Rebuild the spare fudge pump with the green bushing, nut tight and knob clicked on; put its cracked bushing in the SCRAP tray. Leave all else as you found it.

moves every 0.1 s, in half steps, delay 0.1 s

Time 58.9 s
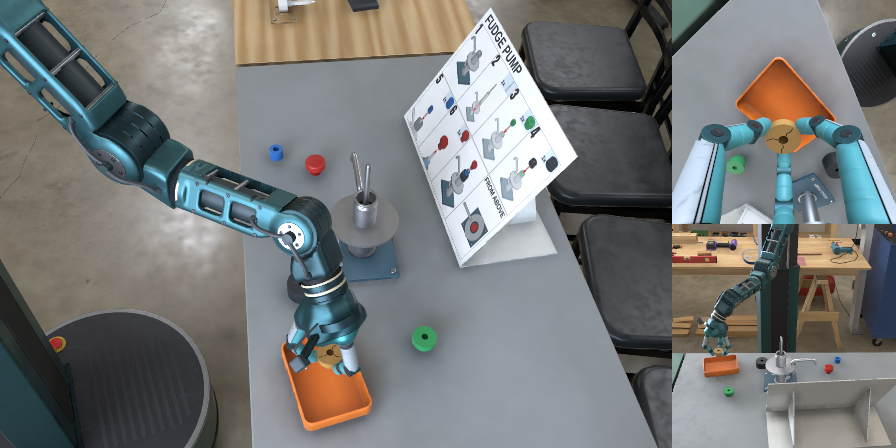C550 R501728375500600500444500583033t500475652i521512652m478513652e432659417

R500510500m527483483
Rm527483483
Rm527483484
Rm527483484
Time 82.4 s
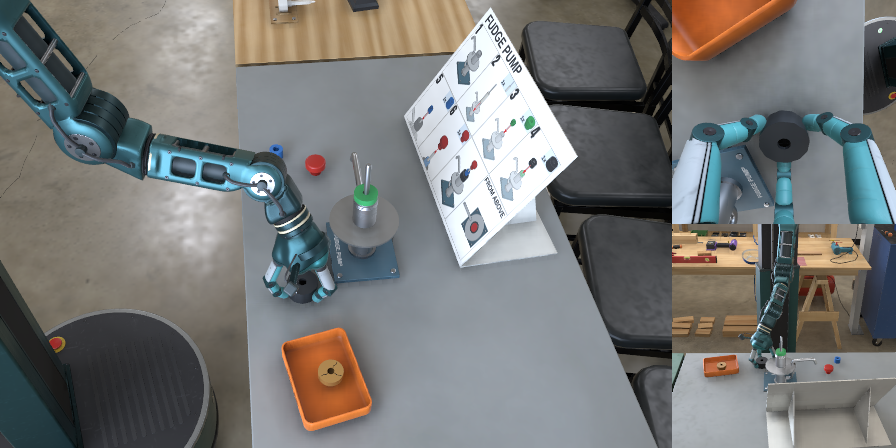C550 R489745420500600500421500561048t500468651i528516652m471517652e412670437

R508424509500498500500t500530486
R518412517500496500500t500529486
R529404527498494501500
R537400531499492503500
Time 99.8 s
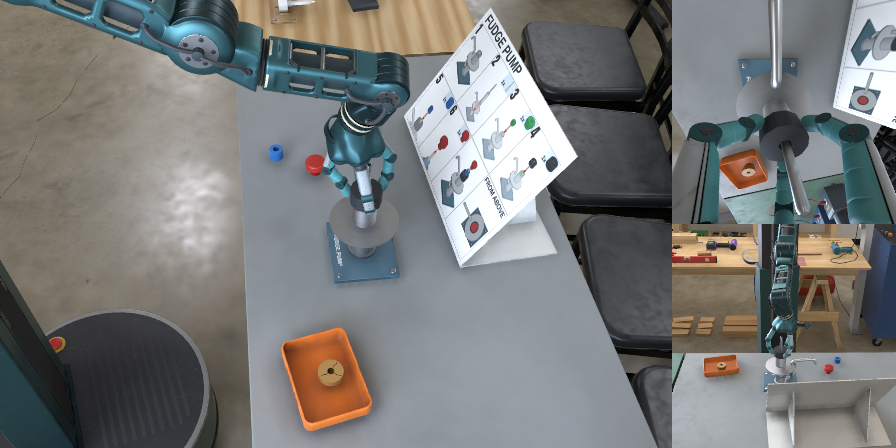C550 R516711444518597486579477443049t500465652i527516652m471516652e456632441

R498498501502616499500t500526490i469484483m532483482
R500498500502616499500i469484483m532483482
R499498498501618497500i469485483m532483482
R499498498501618497500i469485483m532483482
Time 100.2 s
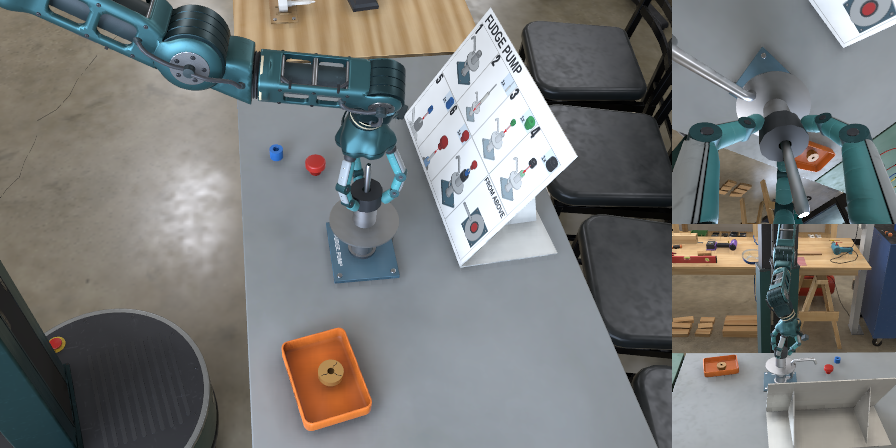C550 R516711443504597478522477405049t500465652i527516652m472516652e453636440

R499498498501616497500i469485483m532483482
R499498498499616498500i469485483m532483482
R499498498499616498500i469485483m532483482
R499498498499614498500i469485483m532483482
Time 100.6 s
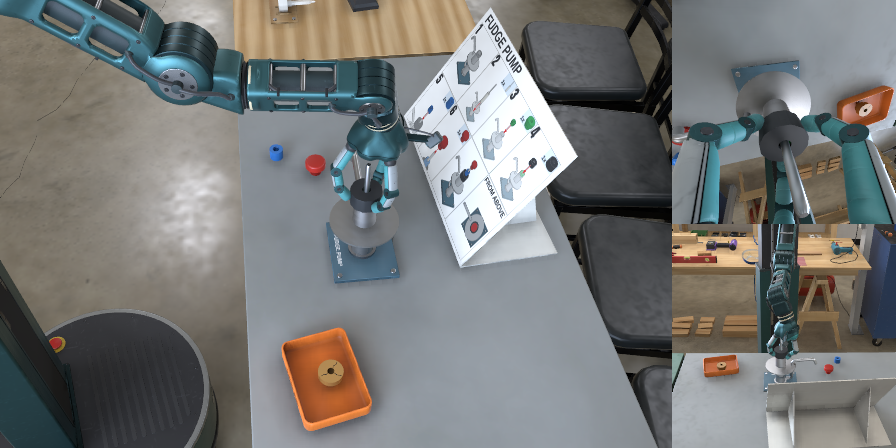C550 R516712443486597482444477420049t500465652i527515652m472516652e449643440

R499498498499598498500i469485483m532483481
R500498500499574498500i469485483m533483481
R500498500499542498500i469485483m533483481
Ri469485483m533483481
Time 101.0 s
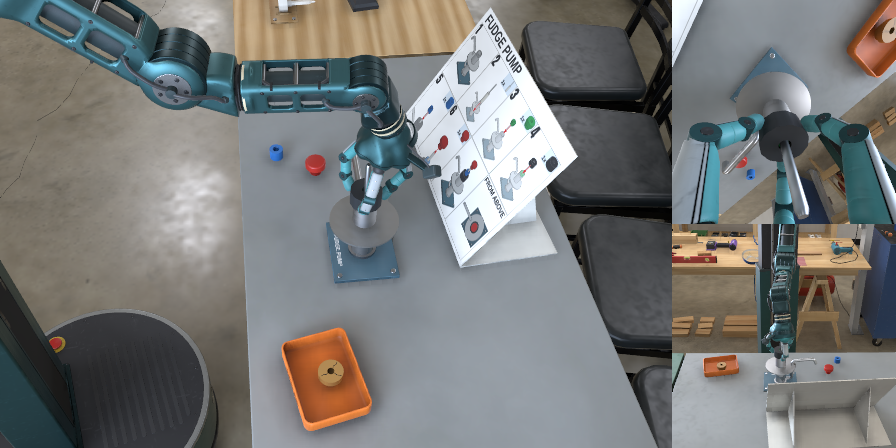C550 R516712443479598494407478470049t500465652i527515652m471516652e446646441

Ri469485483m533483481
R500498500498500501500i469486483m533483481
Ri469486483m533483481
Ri469486483m533483481
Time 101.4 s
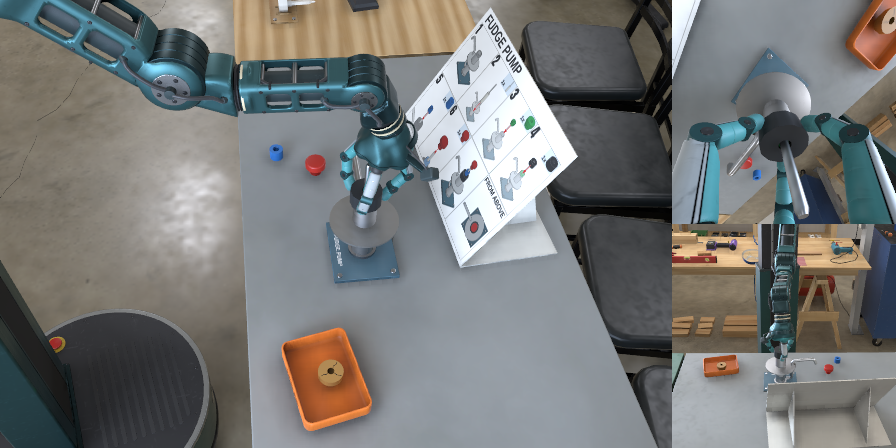C550 R516712443479598493407478471049t500465652i527515652m471516652e446646441

Ri469486483m533483482
Ri469486483m533483481
R498496501i469486483m533483481
Ri469486483m533483481
Ri469486483m533483481
Ri468486483m533483481
Ri468486483m533483481
Ri468486483m533483481
Rt500514496i483493493m518491493
Rt500499500i499500500m501500500
Ri501500500m499500500
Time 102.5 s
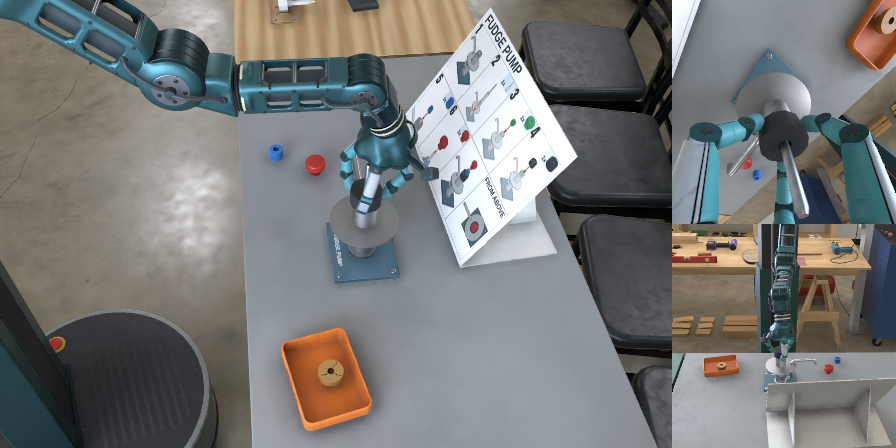C550 R516712443479598493407478471050t500465652i527516652m471517652e446646441

Rt500499500i501501500m499501500
R500498500500490500500t500499500i501501500m499501500
R498498501500474500500t500498500i501501500m498501500
R498500501501446502500t500495500i506504500m495503500
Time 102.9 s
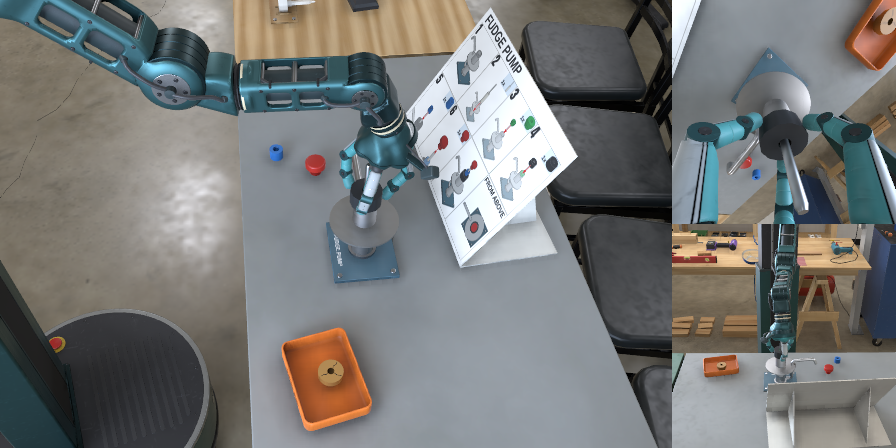C550 R516711443479598492408478467055t500462652i530517652m469518653e446646441

R497500502499414503500t500495500
R498500501500394500500t500498500
R499500503502386499500t500501500
R497500502502384499500
